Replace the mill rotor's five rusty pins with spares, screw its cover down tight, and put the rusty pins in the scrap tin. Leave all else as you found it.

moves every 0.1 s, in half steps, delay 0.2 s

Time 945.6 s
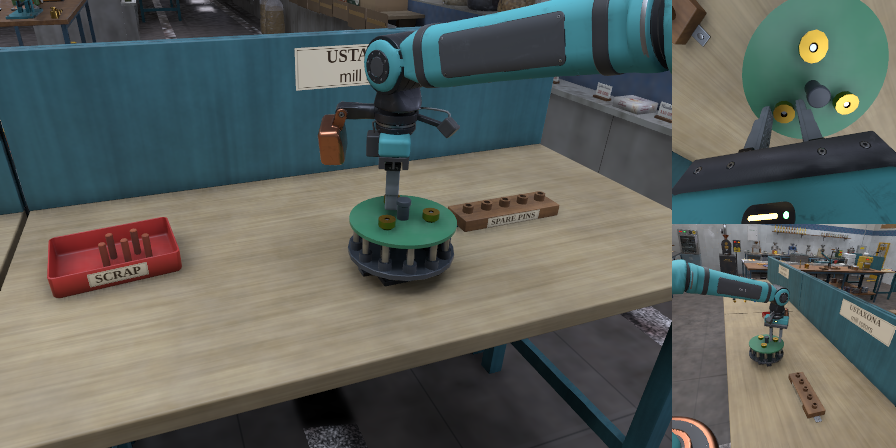C529 R524600448501600500499500400033

R502496499498346501500
R500496500500346500500
R500496500500346500500
R499498498500348500500
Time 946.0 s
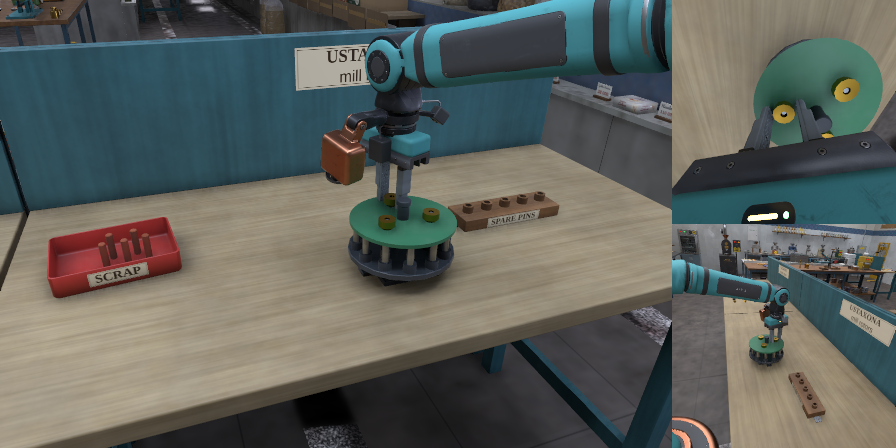C529 R524600448500600500571500430033

R501498497500348500500
R501498497500388500467
R501498497500472500500
R501498497500558500500
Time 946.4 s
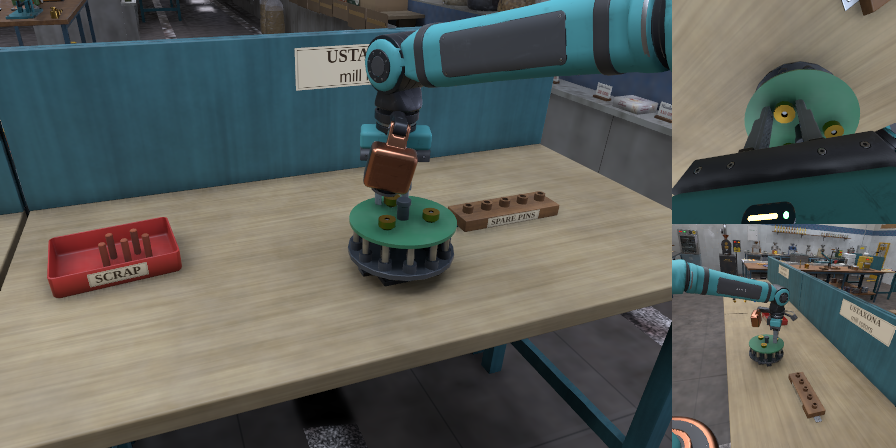C529 R524600448500600500600500504033

R501498497500618500500
R501498497500644500500
R501498497500652500500
R499498498500652500500
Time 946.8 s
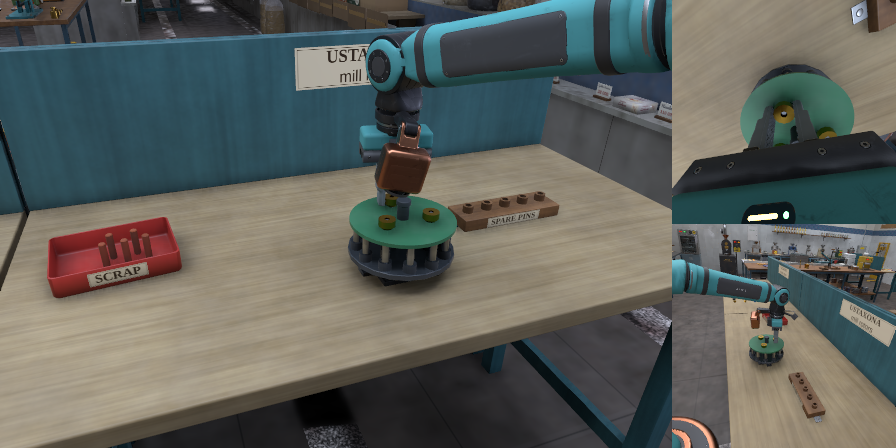C529 R524600448500600500600500501026

R499498498500654500500
R499498498500654500500
R499498498500654500500
R499498498500652500500
